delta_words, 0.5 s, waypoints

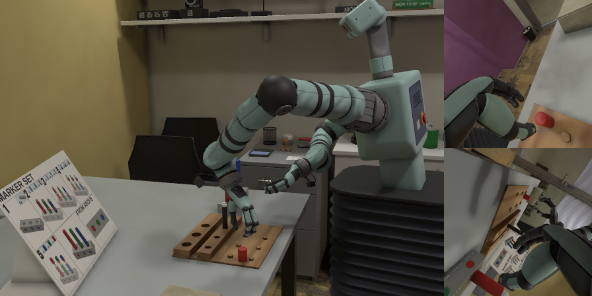R 140 514 1534, -92 34 19, -20 0 -98, 44, tips 13 11 104, 20 67 105, 6 68 105. L 38 515 1194, 0 100 0, -65 0 76, 37, tips 12 -15 104, 20 -64 105, 6 -64 105. Base. Camera 610, -1 24 97, 100 3 0

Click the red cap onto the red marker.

R right 0 tipaway 0 open 1t500500500i500500500m500500500 L down 56 near 4 cw 2 close 1t500500500i500499500 B500500500
